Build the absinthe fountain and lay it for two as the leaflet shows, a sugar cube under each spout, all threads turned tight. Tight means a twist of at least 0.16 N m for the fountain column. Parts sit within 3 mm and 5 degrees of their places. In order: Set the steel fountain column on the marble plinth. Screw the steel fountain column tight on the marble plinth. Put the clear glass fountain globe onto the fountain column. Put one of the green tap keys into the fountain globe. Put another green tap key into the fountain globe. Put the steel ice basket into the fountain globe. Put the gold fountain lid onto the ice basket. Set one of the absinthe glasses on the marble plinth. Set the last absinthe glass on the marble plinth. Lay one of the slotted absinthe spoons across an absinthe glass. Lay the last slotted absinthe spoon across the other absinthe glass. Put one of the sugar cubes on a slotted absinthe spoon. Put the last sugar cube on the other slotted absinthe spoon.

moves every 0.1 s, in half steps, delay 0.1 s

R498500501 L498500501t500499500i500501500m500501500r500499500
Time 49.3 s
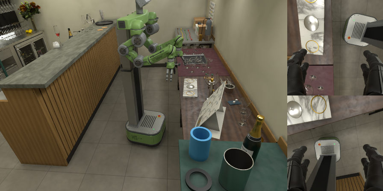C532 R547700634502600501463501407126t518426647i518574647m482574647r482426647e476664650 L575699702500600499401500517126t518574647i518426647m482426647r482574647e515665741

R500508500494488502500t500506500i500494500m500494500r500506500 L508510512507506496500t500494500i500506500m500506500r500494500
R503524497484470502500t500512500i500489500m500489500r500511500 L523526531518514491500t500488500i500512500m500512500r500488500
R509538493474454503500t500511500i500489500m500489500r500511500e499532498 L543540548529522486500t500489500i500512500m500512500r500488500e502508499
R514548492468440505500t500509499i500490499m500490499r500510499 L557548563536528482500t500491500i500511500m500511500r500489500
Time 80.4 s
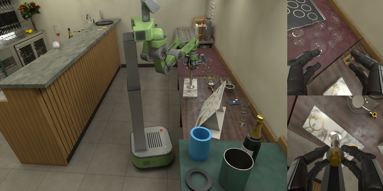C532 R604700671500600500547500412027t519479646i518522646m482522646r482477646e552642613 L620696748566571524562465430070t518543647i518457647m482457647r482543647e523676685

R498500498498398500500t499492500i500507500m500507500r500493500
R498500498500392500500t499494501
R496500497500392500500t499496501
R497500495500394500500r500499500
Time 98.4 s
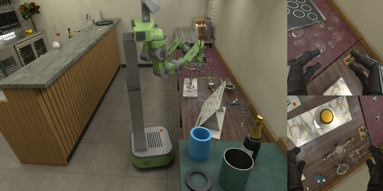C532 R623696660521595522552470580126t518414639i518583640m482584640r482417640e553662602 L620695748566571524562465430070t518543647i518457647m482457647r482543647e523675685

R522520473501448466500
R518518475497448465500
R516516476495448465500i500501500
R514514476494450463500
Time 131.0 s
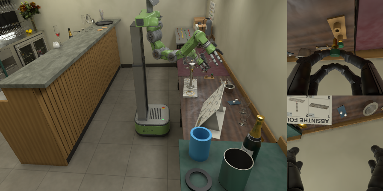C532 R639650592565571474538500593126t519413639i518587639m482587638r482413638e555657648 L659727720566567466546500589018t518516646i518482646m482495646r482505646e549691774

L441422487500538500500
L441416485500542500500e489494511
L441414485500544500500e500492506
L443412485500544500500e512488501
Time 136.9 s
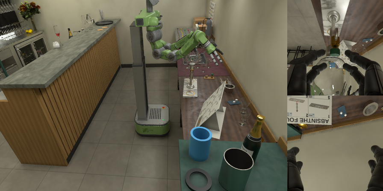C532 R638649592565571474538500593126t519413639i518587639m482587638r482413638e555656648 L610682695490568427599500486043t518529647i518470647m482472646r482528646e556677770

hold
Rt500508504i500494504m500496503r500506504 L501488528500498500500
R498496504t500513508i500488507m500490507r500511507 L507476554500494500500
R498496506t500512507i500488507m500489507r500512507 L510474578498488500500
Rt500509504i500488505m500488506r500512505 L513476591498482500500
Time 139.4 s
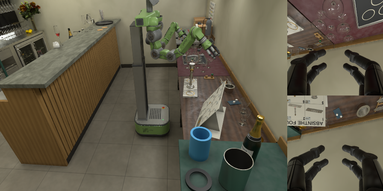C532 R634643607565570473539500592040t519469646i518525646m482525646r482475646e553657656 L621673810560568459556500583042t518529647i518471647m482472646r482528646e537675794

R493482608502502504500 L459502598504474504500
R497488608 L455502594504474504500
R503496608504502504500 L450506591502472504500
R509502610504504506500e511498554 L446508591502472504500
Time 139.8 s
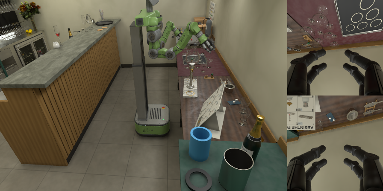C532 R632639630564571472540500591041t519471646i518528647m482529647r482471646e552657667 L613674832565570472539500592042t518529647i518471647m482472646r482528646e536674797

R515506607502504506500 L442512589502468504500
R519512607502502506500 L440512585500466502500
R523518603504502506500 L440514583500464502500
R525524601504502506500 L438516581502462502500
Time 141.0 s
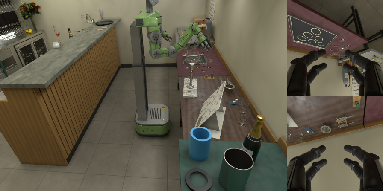C532 R650661692558576471544501590041t519471646i518529647m482529647r482471646e557664697 L573686887563572528459501591042t518529647i518471647m482472646r482528646e528680803

R539574564498496494500 L431526572502454500500
R539576560498496492500 L432526574502452500500
R539578558498496492500 L433526571502452500500
R539578554498494492500 L435526569502452500500
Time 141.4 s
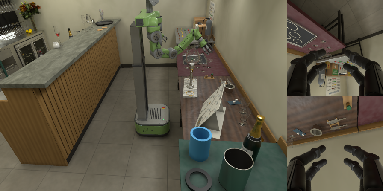C532 R659677707562573470542501591041t519471646i518529647m482529647r482471646e557669702 L559692903551572548431501572042t518529647i518471647m482472646r482528646e527683805

R539576550498494492500 L437526565502454500500
R536572544498494492500 L443524559502458500500
R528562535500496492500 L452520548502466500500
R521548525500496492500 L464514538504472500500
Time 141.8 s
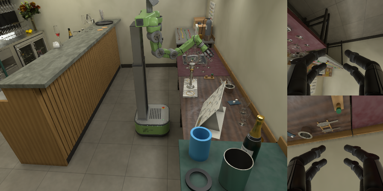C532 R668693719566569471539501592041t519471646i518529647m482529647r482471646e559673706 L545698918533572561411501546042t518529647i518471647m482472646r482528646e526684809

R511526513 L479508521
R502506502 L492500506502494502500
L498498498
L500498496500500500500
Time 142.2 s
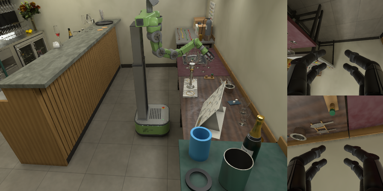C532 R671700723569567472538500593041t519471646i518529647m482529647r482471646e559674708 L540700924525571566406500535042t518529647i518471647m482472646r482528646e526684811

hold
hold
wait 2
R498498496 L498498496
R498498494 L498498494
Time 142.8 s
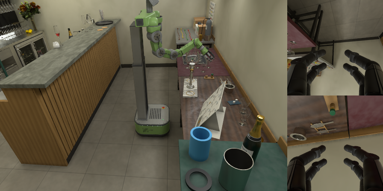C532 R671700722569567472538500593041t519471646i518529647m482529647r482471646e559674707 L540700924525571566406500535042t518529647i518471647m482472646r482528646e526684811

hold
hold
hold
hold
R496506498e500498502 L498506498e500520506
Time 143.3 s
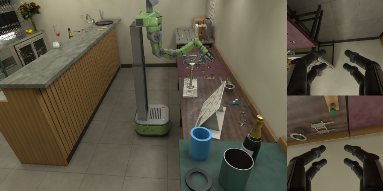C532 R671700722569567472538500593041t519471646i518529647m482529647r482471646e559674707 L540700923525571566406500535042t518529647i518471647m482472646r482528646e526684810

R496520498 L498518498e500534506
R498534498e502544502 L498534498e500540504
R500544500e504558502 L498546498e500548502
R498556498e502556502 L498556498e500554500
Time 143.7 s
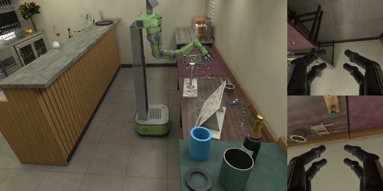C532 R671704722569567472538500593041t519471646i518529647m482529647r482471646e559678707 L540705923525571566406500535042t518529647i518471647m482472646r482528646e526690811

R498558498e500550500 L498556498e500552498
R498552498e500548500 L498550498e500548498
R496546498e500546500 L496546498e500546500
R496542498e502544502 L498544498e500544502
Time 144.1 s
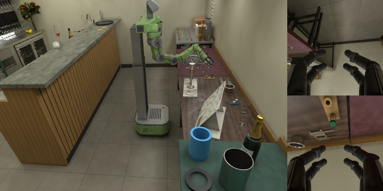C532 R671716722569567472538500593041t519471646i518529647m482529647r482471646e559690707 L540717923525571566406500535042t518529647i518471647m482472646r482528646e526701810

R498542498e502544502 L498542498e500544502
R500538498e502542502 L498538498e500544502
R498532498e504540502 L498530498e500542504
R498516498e502526502 L498516500e500526504
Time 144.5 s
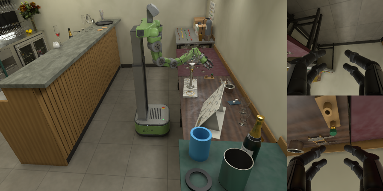C532 R671726722569567472538500593041t519471646i518529647m482529647r482471646e559700707 L540726923525571566406500535042t518529647i518471647m482472646r482528646e526711810

hold
L498498498
hold
hold
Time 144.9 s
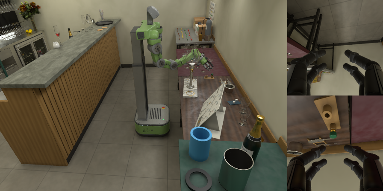C532 R671728722569567472538500593041t519471646i518529647m482529647r482471646e559703707 L540728923525571566406500535042t518529647i518471647m482472646r482528646e526714811

hold
R506516494
R513534487500502500500
R519546483
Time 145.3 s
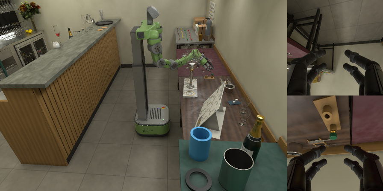C532 R672730721569567472538500593041t519471646i518529647m482529647r482471646e560703707 L540729923525571566406500535042t518529647i518471647m482472646r482528646e526714811

R521548483
R521542485
R517534489
R508520494
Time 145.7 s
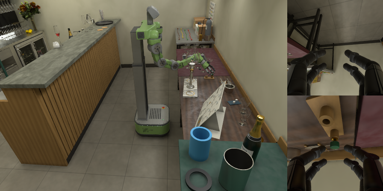C532 R677740718568567471539500592041t519471646i518529647m482529647r482471646e562703706 L540728923525571566406500535042t518529647i518471647m482472646r482528646e526714811

hold
R498498498
hold
Rt500502500i500497500m500497500r500502500
Rt500504500i500495500m500495500r500504500
Ri500495500m500495500r500504500
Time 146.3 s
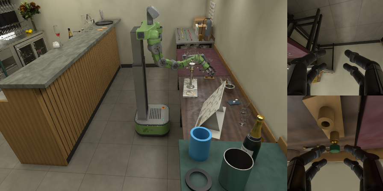C532 R677742718569567471538500592040t519472646i518528647m482528647r482472646e563704706 L540729923525571566406500535042t518529647i518471647m482472646r482528646e526714811

Rt500504500i500495500m500495500r500504500
Rt500504500i500495500m500495500r500504500
Rt500504500i500495500m500495500r500504500
Rt500504500i500495500m500495500r500504500
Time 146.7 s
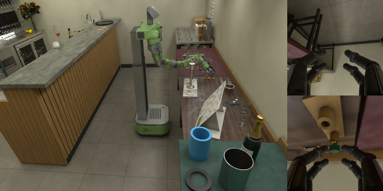C532 R678742718569567471538500592029t519477646i518522647m482522647r482476646e563704706 L540729923525571566406500535042t518529647i518471647m482472646r482528646e526714811

Rt500504500i500495500m500495500r500504500
Rt500504500i500495500m500495500r500504500
Rt500499500i500499500m500495500r500504500
Rm500495500r500504500
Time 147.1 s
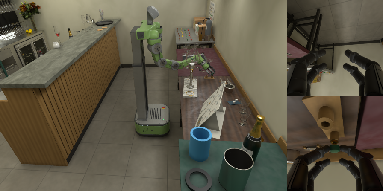C532 R678742718569567471538500592021t519481646i518518647m482517647r482481646e563704706 L540729923525571566406500535042t518529647i518471647m482472646r482528646e526714811

Ri500500499m500495500r500504500
Rm500495500r500504500
Rm500495500r500504500
Rm500495500r500504500
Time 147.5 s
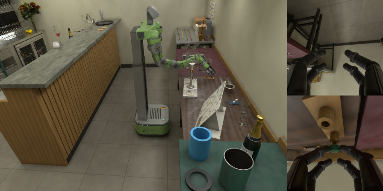C532 R678742718569567471538500592022t519479646i518518646m482511647r482486646e563704706 L540729923525571566406500535042t518529647i518471647m482472646r482528646e526714811

Rm500495500r500504500
Rr500504500
Rr500504500
Rr500505500
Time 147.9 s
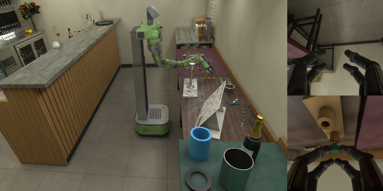C532 R677742718569567471538500592023t519479646i518518646m482506647r482490646e563704706 L540729923525571566406500535042t518529647i518471647m482472646r482528646e526714811

Rr500505500
Rt500502499i500496499m500494497r500504498
Rt500507498i500490497m500488494r500510495
Rt500511497i500484494m500482491r500515492
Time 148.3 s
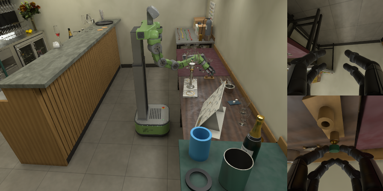C532 R677742718569567471538500592022t519479646i518518646m482506647r482493647e563704706 L540729923525571566406500535042t518529647i518471647m482472646r482528646e526714811

Rt500511497i500484494m500482491r500516492
hold
hold
hold
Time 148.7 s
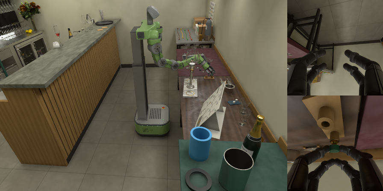C532 R677742718569567471538500592018t519481646i518516646m482504646r482493646e563704706 L540729923525571566406500535042t518529647i518471647m482472646r482528646e526714811

R498494498
R498488498
R498480498
R498474498
R498466498
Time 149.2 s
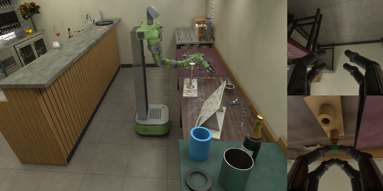C532 R677740718569567471538500592018t519481646i518516646m482504646r482493646e563703706 L540729923525571566406500535042t518529647i518471647m482472646r482528646e526714811

R498464498
R498466498
R498476498
R498486498500502500500
